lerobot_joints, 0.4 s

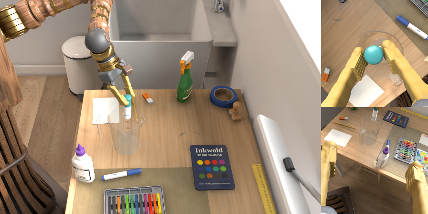R joints 136 52 74 132 104 29 30, 377 -29 399, 37 79 -49, 87 -48 -11, 100. L joints 126 53 60 104 86 73 65, 540 318 252, 41 13 -90, 27 -96 -1, 23. Torso joints 329. Camera 1199 -274 1062, -47 54 -69, 74 68 3
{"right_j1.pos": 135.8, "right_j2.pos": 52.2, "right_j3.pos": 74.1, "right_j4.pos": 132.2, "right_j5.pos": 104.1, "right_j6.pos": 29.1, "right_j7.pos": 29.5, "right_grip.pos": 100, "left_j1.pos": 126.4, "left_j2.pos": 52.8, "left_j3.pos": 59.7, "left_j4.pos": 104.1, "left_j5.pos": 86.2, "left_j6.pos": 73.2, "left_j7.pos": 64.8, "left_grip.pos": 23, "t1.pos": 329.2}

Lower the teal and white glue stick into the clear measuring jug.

{"right_j1.pos": 135.8, "right_j2.pos": 52.2, "right_j3.pos": 74.0, "right_j4.pos": 132.3, "right_j5.pos": 103.9, "right_j6.pos": 29.0, "right_j7.pos": 29.7, "right_grip.pos": 100, "left_j1.pos": 117.8, "left_j2.pos": 53.5, "left_j3.pos": 57.2, "left_j4.pos": 106.3, "left_j5.pos": 77.1, "left_j6.pos": 66.0, "left_j7.pos": 70.6, "left_grip.pos": 0, "t1.pos": 329.9}
